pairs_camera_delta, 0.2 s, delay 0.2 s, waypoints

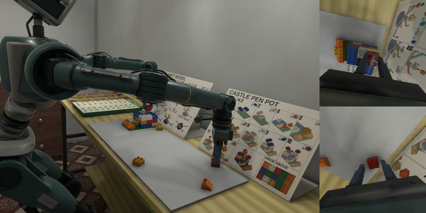R 211 188 893, -8 96 25, 16 -24 96, 48. L -64 -1 1292, -8 96 26, 85 -7 52, 30. Base. Camera 441, 8 -96 -26

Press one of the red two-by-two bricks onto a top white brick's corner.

R: position x=+0 y=+14 z=+5 rotation rx=+0.0 ry=+0.0 rz=-0.1 | L: position x=-1 y=+14 z=+4 grip=-30 | base forward=+0 left=+0 turn_left=+0.0
